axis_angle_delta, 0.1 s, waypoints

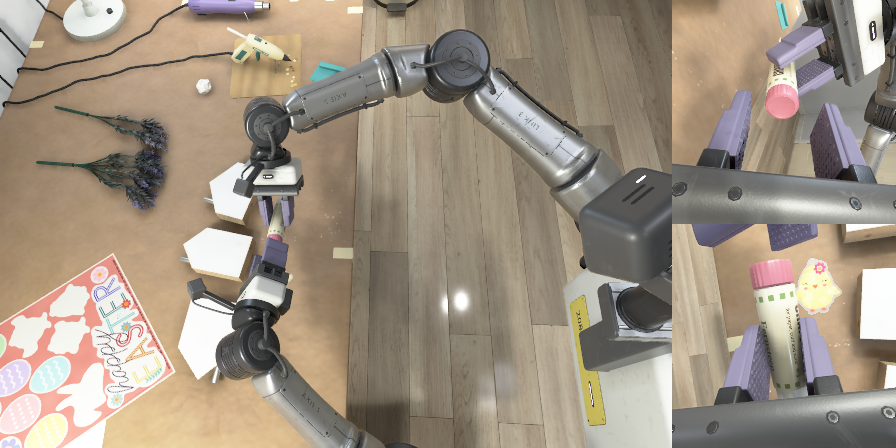R 627 -215 915, -4 63 -77, 100 -2 -7, 27. L 630 -131 931, -3 -97 -26, -51 -20 83, 50. Camera 444 143 1676, 9 -41 -91, -100 -5 -8

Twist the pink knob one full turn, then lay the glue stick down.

right position: 0.0 -0.1 0.1; rotation: -0.64 0.72 -0.28 0.2; gripper: 2.4
left position: 0.0 -1.1 -0.3; rotation: -0.40 -0.91 0.04 0.5
